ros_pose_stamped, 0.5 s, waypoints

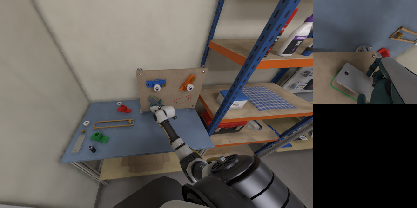R 623 -363 973, 90 -43 -2, 29 65 -70, 28, tips 16 18 108, 17 77 108, 6 45 63, -10 43 56, -22 42 51. Base. Head -30 42. Camera 65 -46 1544, 64 -37 -67, -50 -87 0
pose: {position: {x: 0.6227, y: -0.3628, z: 0.9733}, orientation: {x: -0.118, y: 0.705, z: -0.403, w: 0.572}}
gripper: {position: 0.0278}
thumb: {thumb_x: 0.0163, thumb_y: 0.0184, thumb_z: 0.1077}
index: {index_x: 0.0166, index_y: 0.0770, index_z: 0.1083}
middle: {middle_x: 0.0061, middle_y: 0.0453, middle_z: 0.0625}
ring: {ring_x: -0.0104, ring_y: 0.0433, ring_z: 0.0556}
little: {little_x: -0.0220, little_y: 0.0422, little_z: 0.0510}
base: {forward: 0.0000, left: 0.0000, turn_left: 0.000}
head: {pan: -0.521, tilt: 0.732}

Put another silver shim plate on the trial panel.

pose: {position: {x: 0.6280, y: -0.3649, z: 0.9737}, orientation: {x: -0.118, y: 0.705, z: -0.403, w: 0.572}}
gripper: {position: 0.0127}
thumb: {thumb_x: 0.0160, thumb_y: 0.0339, thumb_z: 0.1018}
index: {index_x: 0.0190, index_y: 0.0595, index_z: 0.1018}
middle: {middle_x: 0.0062, middle_y: 0.0445, middle_z: 0.0632}
ring: {ring_x: -0.0106, ring_y: 0.0436, ring_z: 0.0553}
little: {little_x: -0.0216, little_y: 0.0422, little_z: 0.0512}
base: {forward: -0.0002, left: 0.0001, turn_left: 0.000}
